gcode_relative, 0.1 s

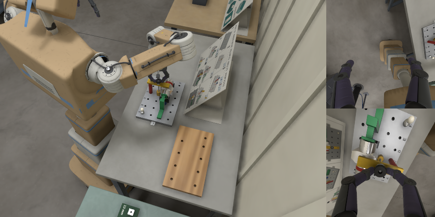R 341 -248 150, 0 -1 -100, -57 82 0, 23, tips 0 -21 145, 0 19 146. L 347 218 396, 0 0 -100, 0 -100 0, 126, tips 0 75 146, 0 -74 147. Base. Camera -347 -782 1207, 44 32 -84, 59 -81 0

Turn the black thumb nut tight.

T1 G91 G1 X-0.1 Y0.2 Z-0.7 A0.0 B0.0 C-7.4 S8.0
